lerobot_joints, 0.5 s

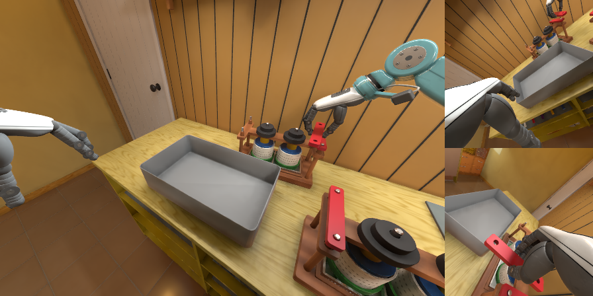R joints 108 67 -73 85 108 -80 -27, 539 -365 254, 1 0 -100, 67 74 1, 21, tips 14 28 124, 20 64 126, 4 64 126. L joints 148 72 -98 130 104 -77 34, 400 237 305, 1 0 -100, -89 45 -1, 94, tips 15 8 124, 21 -101 126, 4 -101 126. Torso joints 235. Base. Head -8 36. Camera 182 -16 486, 80 -11 -58, -14 -99 0
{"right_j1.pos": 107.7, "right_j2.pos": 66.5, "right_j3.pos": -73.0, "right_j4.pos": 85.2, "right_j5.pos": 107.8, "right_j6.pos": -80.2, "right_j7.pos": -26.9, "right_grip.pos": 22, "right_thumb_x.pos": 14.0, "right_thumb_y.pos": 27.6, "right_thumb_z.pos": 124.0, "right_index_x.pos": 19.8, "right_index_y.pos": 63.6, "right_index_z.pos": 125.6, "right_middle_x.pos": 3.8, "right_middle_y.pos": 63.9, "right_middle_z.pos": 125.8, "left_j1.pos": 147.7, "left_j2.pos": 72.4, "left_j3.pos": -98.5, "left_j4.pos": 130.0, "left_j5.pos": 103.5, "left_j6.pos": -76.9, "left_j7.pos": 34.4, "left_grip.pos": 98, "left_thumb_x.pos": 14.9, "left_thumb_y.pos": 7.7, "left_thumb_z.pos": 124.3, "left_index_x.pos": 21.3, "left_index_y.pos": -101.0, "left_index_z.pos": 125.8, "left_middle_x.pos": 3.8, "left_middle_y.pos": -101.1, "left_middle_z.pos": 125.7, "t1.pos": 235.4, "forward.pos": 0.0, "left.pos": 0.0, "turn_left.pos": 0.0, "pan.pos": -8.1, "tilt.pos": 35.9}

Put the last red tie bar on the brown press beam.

{"right_j1.pos": 107.7, "right_j2.pos": 66.6, "right_j3.pos": -73.0, "right_j4.pos": 85.3, "right_j5.pos": 107.9, "right_j6.pos": -80.2, "right_j7.pos": -26.9, "right_grip.pos": 6, "right_thumb_x.pos": 16.9, "right_thumb_y.pos": 57.4, "right_thumb_z.pos": 112.8, "right_index_x.pos": 19.7, "right_index_y.pos": 43.8, "right_index_z.pos": 118.4, "right_middle_x.pos": 4.3, "right_middle_y.pos": 52.0, "right_middle_z.pos": 121.4, "left_j1.pos": 147.8, "left_j2.pos": 72.4, "left_j3.pos": -98.4, "left_j4.pos": 130.1, "left_j5.pos": 103.6, "left_j6.pos": -77.0, "left_j7.pos": 34.6, "left_grip.pos": 98, "left_thumb_x.pos": 15.0, "left_thumb_y.pos": 7.7, "left_thumb_z.pos": 124.2, "left_index_x.pos": 21.2, "left_index_y.pos": -100.8, "left_index_z.pos": 125.8, "left_middle_x.pos": 3.9, "left_middle_y.pos": -101.3, "left_middle_z.pos": 125.7, "t1.pos": 235.3, "forward.pos": 77.7, "left.pos": 89.0, "turn_left.pos": 5.5, "pan.pos": -8.1, "tilt.pos": 35.9}
